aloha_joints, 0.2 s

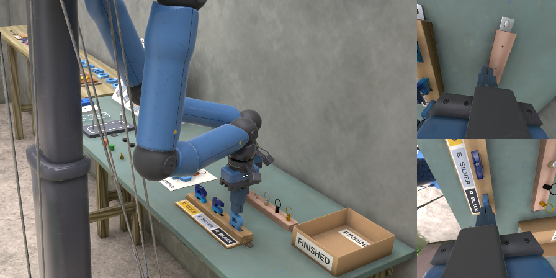R joints -16 -17 109 0 -92 -73, 319 -147 87, 0 0 -100, 100 -1 0, 2. L joints -29 15 64 0 -79 118, 462 3 36, 0 0 -100, 100 -2 0, 2. Torso joints 830. Base. Camera -550 -1223 860, 53 75 -38, 83 -56 5
[-0.507, 0.267, 1.119, 0.001, -1.385, 2.060, 0.02, -0.274, -0.293, 1.898, 0.003, -1.605, -1.283, 0.02, 0.830, 0.000, 0.000, 0.000]

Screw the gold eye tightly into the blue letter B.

[-0.507, 0.260, 1.155, 0.001, -1.414, 2.060, 0.00, -0.273, -0.293, 1.891, 0.004, -1.600, -1.284, 0.00, 0.830, 0.000, 0.000, 0.000]
